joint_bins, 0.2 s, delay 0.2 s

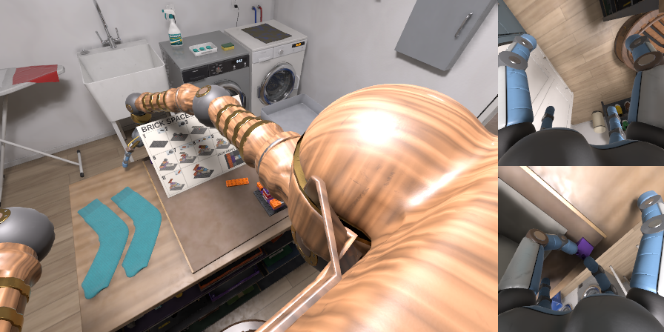R joints 26 81 -112 38 106 -66 33, 895 -341 887, 3 7 -100, 92 -39 0, 25, tips 0 -22 163, 125 0 172, 0 22 163, -128 0 171. L joints -28 77 87 116 -79 -98 3, 554 476 1067, 0 0 -100, 0 -100 0, 195, tips 0 110 179, 110 0 179, 0 -110 179, -110 0 179. Torso joints 423. Base. Head -50 48. Camera 90 -61 1665, 43 -51 -75, -76 -65 0

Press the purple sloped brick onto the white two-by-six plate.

125 138 121 142 133 128 114 13 128 128 128 125 128 129 128 128 128 129 128 129 128 128 127 128 127 128 128 255 128 128 128 128 128 128 128 128 128 128 128 128 126 128 128 128 128 128
